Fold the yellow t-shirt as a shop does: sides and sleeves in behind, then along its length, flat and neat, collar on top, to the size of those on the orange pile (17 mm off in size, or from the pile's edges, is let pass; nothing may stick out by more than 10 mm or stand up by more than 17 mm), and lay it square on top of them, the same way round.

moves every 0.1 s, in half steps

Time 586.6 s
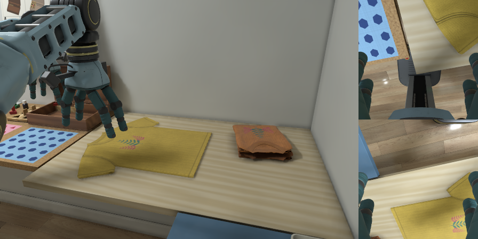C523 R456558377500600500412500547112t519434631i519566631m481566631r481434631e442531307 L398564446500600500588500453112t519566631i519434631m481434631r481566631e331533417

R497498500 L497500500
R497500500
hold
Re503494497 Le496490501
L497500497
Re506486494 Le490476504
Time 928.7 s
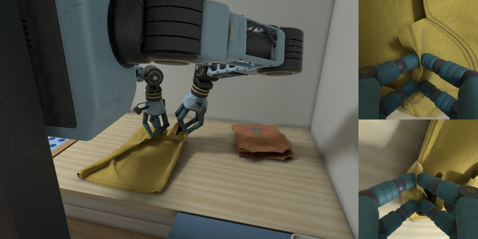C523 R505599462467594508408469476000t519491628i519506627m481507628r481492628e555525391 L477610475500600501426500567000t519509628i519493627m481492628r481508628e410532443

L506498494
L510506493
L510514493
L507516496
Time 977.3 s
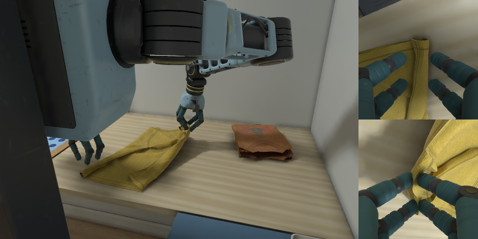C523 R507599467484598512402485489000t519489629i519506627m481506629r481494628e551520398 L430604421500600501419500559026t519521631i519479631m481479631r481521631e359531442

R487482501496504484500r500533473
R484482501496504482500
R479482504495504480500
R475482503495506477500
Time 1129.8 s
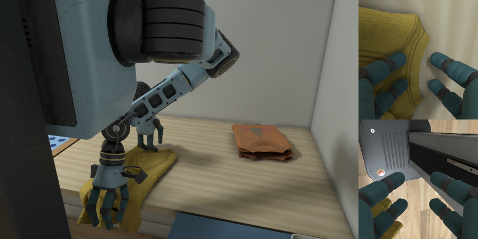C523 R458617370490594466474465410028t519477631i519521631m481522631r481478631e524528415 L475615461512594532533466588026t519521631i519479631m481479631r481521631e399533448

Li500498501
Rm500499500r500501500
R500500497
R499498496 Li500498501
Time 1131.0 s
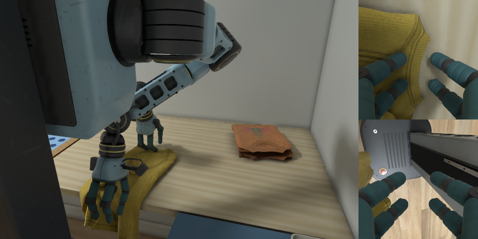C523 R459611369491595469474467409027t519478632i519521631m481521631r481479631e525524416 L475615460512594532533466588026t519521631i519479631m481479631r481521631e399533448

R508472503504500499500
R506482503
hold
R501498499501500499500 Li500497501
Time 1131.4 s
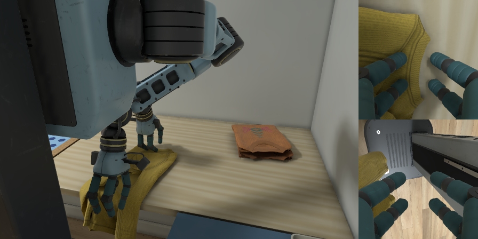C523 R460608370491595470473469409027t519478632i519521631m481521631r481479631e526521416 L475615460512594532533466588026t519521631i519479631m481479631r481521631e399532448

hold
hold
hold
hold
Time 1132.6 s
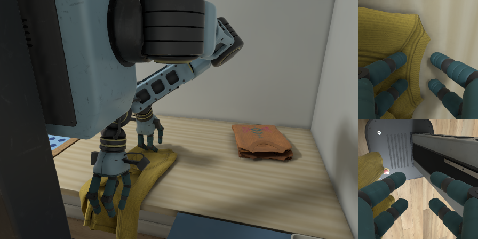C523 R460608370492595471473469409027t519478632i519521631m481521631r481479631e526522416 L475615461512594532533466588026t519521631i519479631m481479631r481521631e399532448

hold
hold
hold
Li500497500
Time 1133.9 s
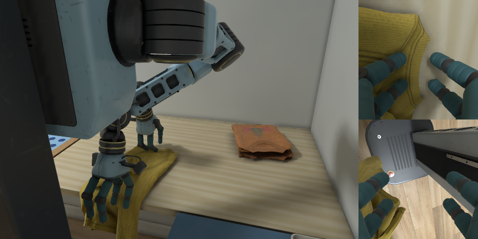C523 R460609370491595471461470413065t519459631i519540631m481540631r481460631e527525415 L475615461512594532533466588026t519521631i519479631m481479631r481521631e399532448

R492512500502534490500e517542480
R493514499500536489500e524554471
R492514500500540489500e526562463
R492516497500542489500e523564461
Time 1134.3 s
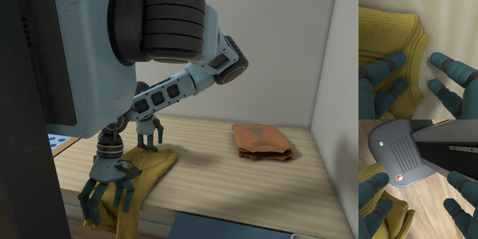C523 R458612370491596473440473425065t519459631i519541631m481540631r481459631e530533411 L475615461512594532533466588026t519521631i519479631m481479631r481521631e399532448

R490518498502544487500e519562459
R490518498502542487500e516560456
R490518498502542487500e513558453
R492516500500540489500e513554453
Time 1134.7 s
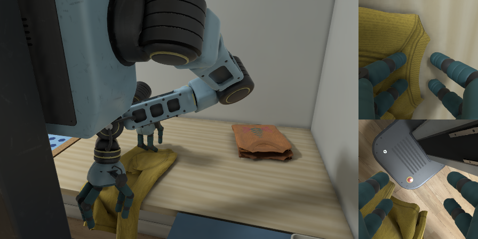C523 R457615371492597476421479443065t519459631i519541631m481540631r481459631e532544403 L475615461512594532533466588026t519521631i519479631m481479631r481521631e399532448

R492514500502538490500e510552453
R493512499502534490500e508548453
R493512499503530492500e506544455
R494510497501524493500e503536460
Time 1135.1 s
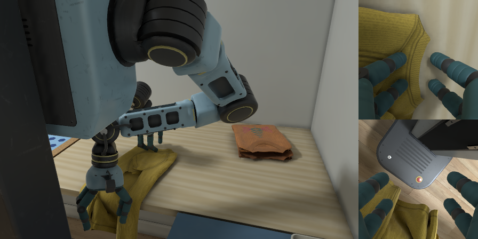C523 R456617371493597477410484459065t519459631i519541631m481540631r481459631e534553395 L475615461512594532533466588026t519521631i519479631m481479631r481521631e399532448

R496510499500522494500e502528467
R496508499500518494500e500522472
R496506501501516496500e500518475
R496504499500510497500
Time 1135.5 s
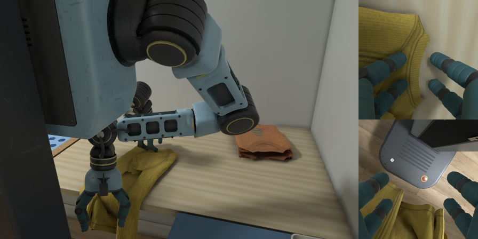C523 R455619371494597478405487472065t519459631i519541631m481540631r481459631e534557390 L475615461512594532533466588026t519521631i519479631m481479631r481521631e399532448

hold
R499500499
hold
hold
R500496497500496500500t500512500i500488500m500488500r500512500e503502494
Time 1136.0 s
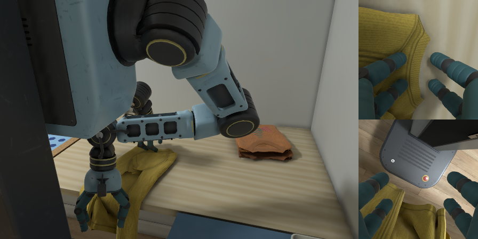C523 R455619371493597478404488474065t519460631i519541631m481540631r481460631e534558389 L475615461512594532533466588026t519521631i519479631m481479631r481521631e399532448

R501494499499494501500e507504490 L500502500
R503492497499490504500t500512500i500488500m500488500r500512500e510504487
R504492499497488506500t500511500i500488500m500488500r500512500e513502487
R504492499497486506500t500508498i500488497m500488497r500512497 Li500496502
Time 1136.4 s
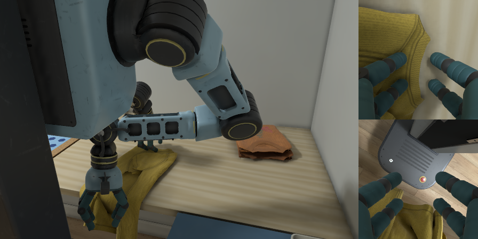C523 R455618371493597477406486470037t519474631i519527632m481527631r481473631e535559387 L475615461512594532533466588026t519521631i519479631m481479631r481521631e399533448

R506490497494486506500t500504500i500495500m500496500r500505500
R506488497494484506500t500507499i500488497m500488497r500512497 L500502503
R509486497493482507500t500517494i500475490m500475490r500525490 L501502507
R510486499494480508500t500503500i500494499m500494499r500506499 L501502510501500499500
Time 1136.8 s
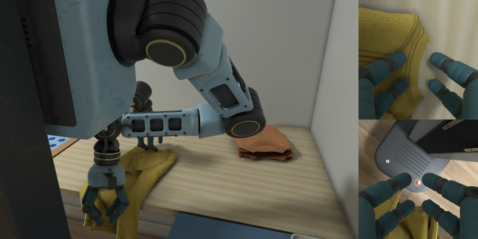C523 R456616370491596473410481461011t519485629i519512628m481512628r481488628e537557387 L475615461512594532533466588026t519521631i519479632m481479631r481521631e399532448

R511486497493478510500t500494502i500509503m500509503r500491503 L503502511
R513484496493476510500 L503502514i500497501
R516482496493474510500 L504502516501498499500
R520480497496472510500 L504502518503498497500
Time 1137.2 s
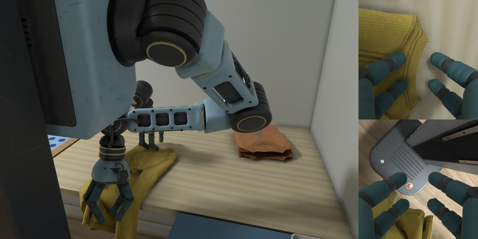C523 R459613370490594468417474450023t519480631i519519631m481519631r481481631e540554388 L476614463512594532533466588027t519521631i519478632m481479631r481521631e399532448

R523478500498470510500 L504502521i500497500
R530478505501468510500 L505502523504500499500
R535476510504468510500 L505502526504500499500i500498500
R541476516504468510500 L504502527
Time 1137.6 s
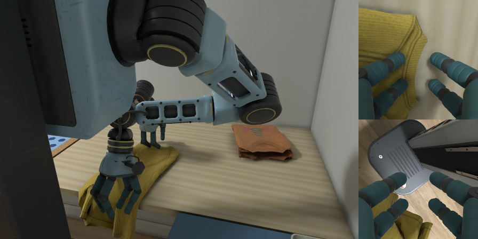C523 R464609371490594467431469434025t519479631i519521631m481521631r481479631e545549388 L477614467512593534532464588028t519521631i519477631m481479631r481521631e400532448

R542476520506468511500 L504502530503498497500
R542478526504468510500 L504502530503498497500i500499501
R539480529506468509500 L505502531504498499500
R535482533510472504500 L504502530504498499500i500499501
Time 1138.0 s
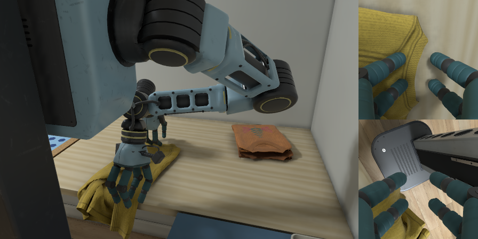C523 R472605375490594468447468421025t519479631i519521631m481521631r481479631e551542386 L478615472512593535531463588027t519521631i519478631m481479631r481521631e401533447

R532484536516474502500 L504502530504498499500i500499501
R529484538520478500500 L503500528i500499501
R528486540520480497500 L503500528503498497500
R526488541518484499500e514468500 L501500527503498497500
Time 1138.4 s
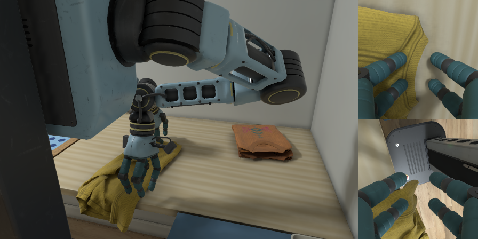C523 R477603382494597477458477412025t519479631i519521631m481521631r481479631e555537385 L479614477512592537529461588026t519521631i519479631m481479631r481521631e403533447

R524490541517484497500 L501500524503498497500
R522492540516486499500 L501502521
R519492537513488499500 L501502518504498499500
R518492536513490499500 L501500516
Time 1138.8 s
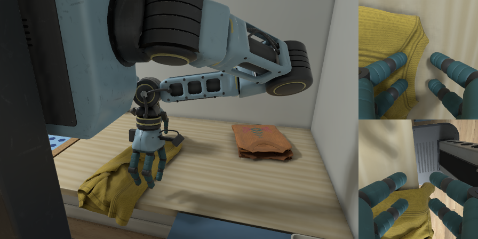C523 R482601389496599485466485407025t519479631i519521631m481521631r481479631e557532385 L479615481512592538528460587025t519521631i519480631m481479631r481521631e404533447

R517494534510490499500 L501500516
R514494531510490499500 L500500514
R512496527510492499500 L500502511
R508496517507494499500 L499500507i500497501
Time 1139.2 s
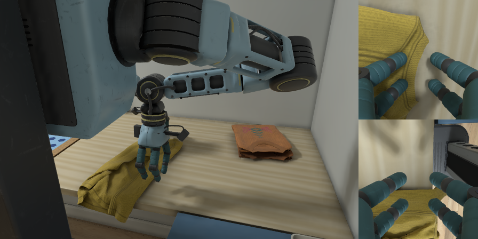C523 R484600394497599490470490405025t519479631i519521631m481521631r481479631e559530384 L480614483512592539528460587025t519521631i519480631m481479631r481521631e405533446

R503498509
L497500503
hold
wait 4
R496500499
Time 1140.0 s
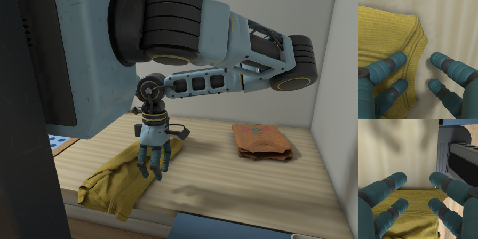C523 R485600395498600492472492404025t519479631i519521631m481521631r481479631e559530384 L480614483512591539528460587026t519521631i519479631m481479631r481521631e405533446

hold
R497500500
hold
Li500497500
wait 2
L499502504
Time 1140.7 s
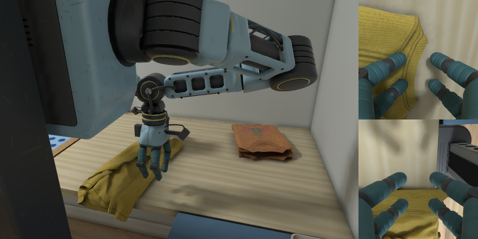C523 R485600396498600492472492404025t519479631i519521631m481521631r481479631e559530384 L480614483512591539528460587026t519521631i519479631m481479631r481521631e405533446

L499500507501498499500
L498500513
L498500516i500498501
L500500520504500499500
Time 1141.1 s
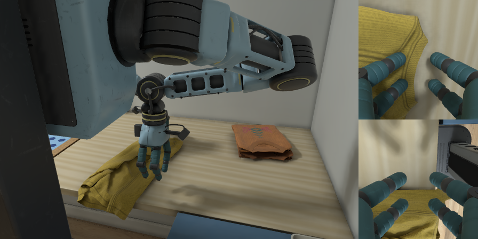C523 R485600396498600492472492404025t519479631i519521631m481521631r481479631e559530384 L480614486512591539527459587027t519521631i519478631m481479631r481521631e405533446

L501500521504500499500
L501500524504500499500i500498502
L500500528504498499500
L500500531506498497500
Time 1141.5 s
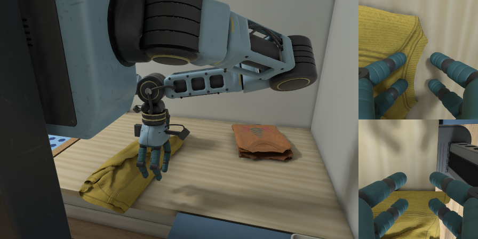C523 R485600396498600492472492404025t519479631i519521631m481521631r481479631e559530384 L480614490512590541526457587026t519521631i519479631m481479631r481521631e407533445

L501502533506498497500i500498501
L501502533
L501500533506500497500
L501500533
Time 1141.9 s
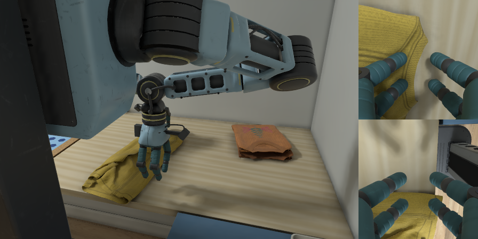C523 R485600396498600492472492404025t519479631i519521631m481521631r481479631e559530384 L481614495512589543525455586026t519521631i519479631m481479631r481521631e409534444

L500500531506500497500
L500500528
L500500525504500499500
L501500521504500499500
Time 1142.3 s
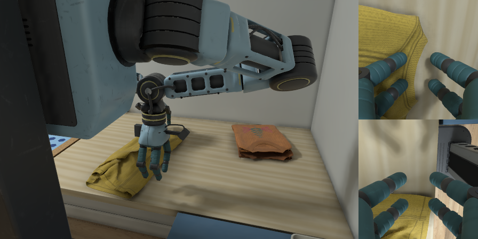C523 R485600396498600492472492404025t519479631i519521631m481521631r481479631e559530384 L481614500513588545525453585026t519521631i519479631m481479631r481521631e412534443

L501500518
L500500514i500497501
L498500513
L498500510i500496500
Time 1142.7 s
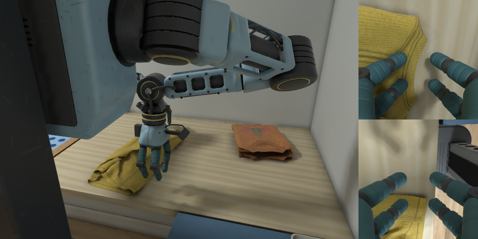C523 R485600396498600492472492404025t519479631i519521631m481521631r481479631e559530384 L482614503513588546525452584026t519521631i519479631m481479631r481521631e414535442

L499500504501500499500
hold
hold
L497500500501500499500
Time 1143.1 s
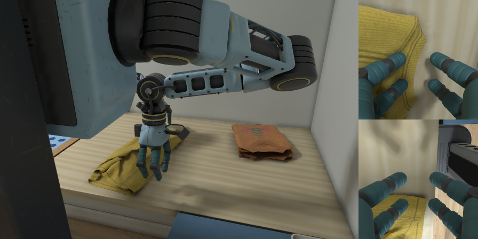C523 R485600396498600492472492404025t519479631i519521631m481521631r481479631e559530384 L482614503513588546525452584027t519521631i519479631m481479631r481521631e414535442

hold
hold
R497500500500496500500i500499500m500499500r500501500 L497486497t500499500i500498501m500501500r500499500
R499500501500492500500t500504499i500493498m500494498r500506498 L497472497i500501501
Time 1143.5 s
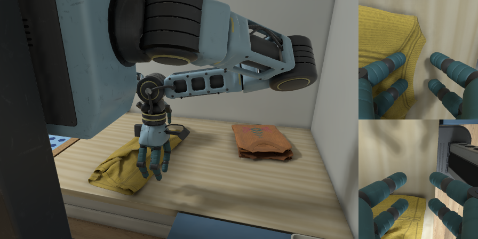C523 R485600396498600492472492404025t519479631i519521631m481521631r481479631e559530384 L482614503513587547525452584027t519521631i519478631m481479631r481521631e414535442

R499498501501490501500t500500501i500499500m500499500r500501500 L497464494
R497498500503488500500 L494462491500502500500i500502500
R497498500503488500500t500499501m500502501r500498501 L494466486496506501500
R497498500501486499500 L493470484494512503500
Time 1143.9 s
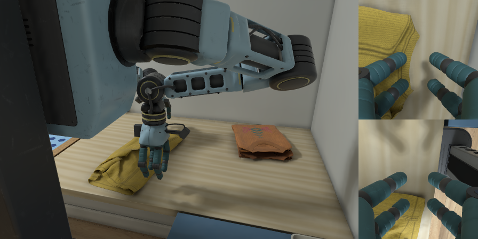C523 R485600396498600493479492403023t519480632i519519631m481519631r481481631e559529384 L482608502514588546526452584025t519520631i519479631m481480631r481520631e410531445

R497498503501486499500 L493474482491516506500
R497498503503484500500i500501500m500501500 L490474479491518506500
R497498503503482500500 L486474472489518506500e476476515
R497498503503482500500 L483474466489520506500
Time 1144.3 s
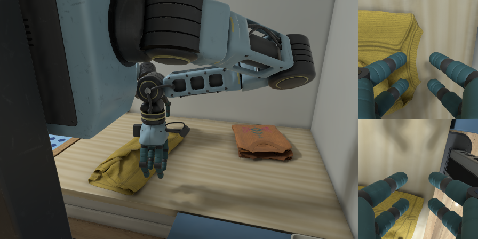C523 R485600397499600494489494401024t519480632i519520631m481520631r481481631e558529385 L480603498516591539537458583025t519520631i519479631m481480631r481520631e405528448

R496498504503480500500 L481472457487520507500
R494498506503478500500 L478472449486524508500
R493500504503476500500 L474474442486524508500
R493500504503476500500 L471476436484526510500
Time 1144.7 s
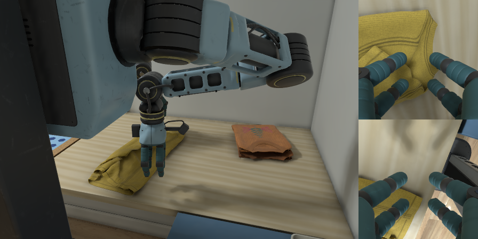C523 R484600398499600495503495400024t519480632i519520631m481520631r481481631e558529387 L476599489516594530550466580025t519520631i519479631m481480631r481520631e399524450

R493500504503474500500 L470478432484528510500
R491498506503474500500e493492515 L467480426482530510500
R491498506506472500500e491490517 L467484426480532511500
R491498506506470500500 L465490428480532511500
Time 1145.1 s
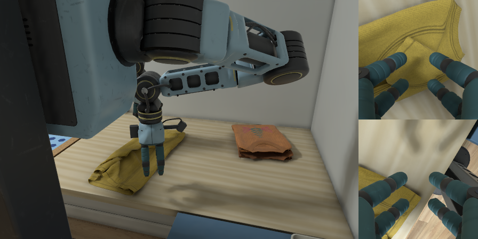C523 R483600399500600497519497402024t519480632i519520631m481520631r481481631e556528389 L471595477514597518565477572025t519520631i519479631m481480631r481520631e391521452

R490500504506468500500 L465496428484536513500
R489500506503468500500 L464498429489538511500
R489500506503468500500 L462500430494540511500
R487500504503468500500 L462500430494542511500
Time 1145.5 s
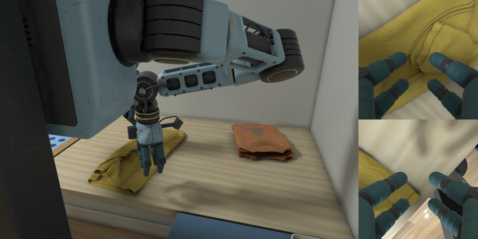C523 R481600400500600499537499407024t519480632i519520631m481520631r481481631e555527392 L465595465511599510581485557025t519520631i519479631m481480631r481520631e386520452

R487500504503468500500 L461502432494542511500
R484500504501466501500 L461502432494542511500
R483502505500466500500 L462504433496542510500
R482504507500466500500 L461504435496540510500
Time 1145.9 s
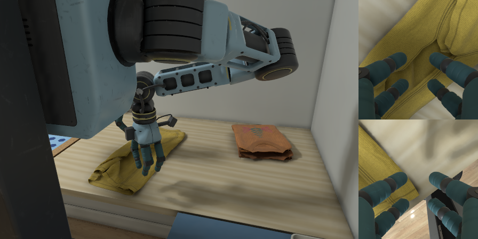C523 R479600401500600500555500417024t519480632i519520631m481520631r481481631e553527395 L458596453507600505593492535025t519520631i519479631m481480631r481520631e381519452

R482506507500468500500 L462502439494540508500
R480506505500470500500 L464502440494538508500
R480506505500470500500 L467504443496538510500
R479508504500470500500 L469504446496536510500
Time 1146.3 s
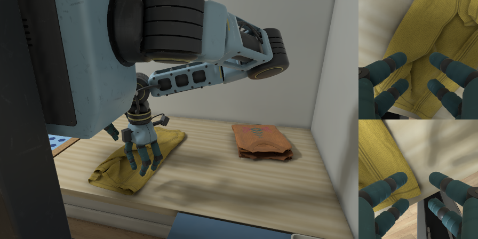C523 R475601403500600500570500428024t519480632i519520631m481520631r481481631e549527399 L451596443502600502599498512025t519520631i519479631m481480631r481520631e378518452

R480508505500472500500 L474506450497534506500e500492500
R479508504501474501500 L475506454497534503500e496496499
R480508505501476501500 L478510457499532501500e494494500
R482508504500476500500 L478512460499530501500e493502499
